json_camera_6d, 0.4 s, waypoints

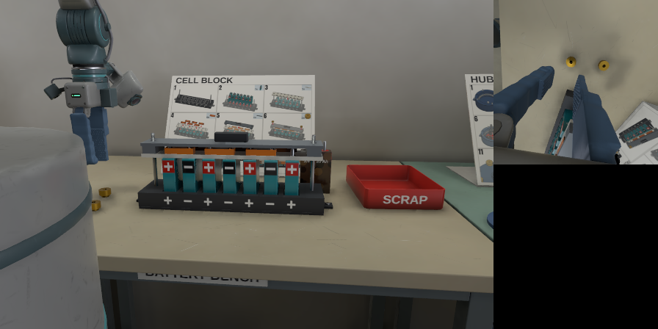R -304 -18 761, 1 97 24, 7 -24 97, 37. Base. Camera 1079, -1 -97 -25
{"arm": {"position": [-0.304, -0.018, 0.761], "rotation": [-0.997, -0.004, 0.072, 0.071, -0.239, 0.968], "gripper": 0.037}, "base": [0.000, 0.000, 0.000]}

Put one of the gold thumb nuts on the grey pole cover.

{"arm": {"position": [-0.315, 0.073, 0.782], "rotation": [-0.998, -0.010, 0.059, 0.060, -0.241, 0.969], "gripper": 0.037}, "base": [0.000, 0.000, 0.000]}
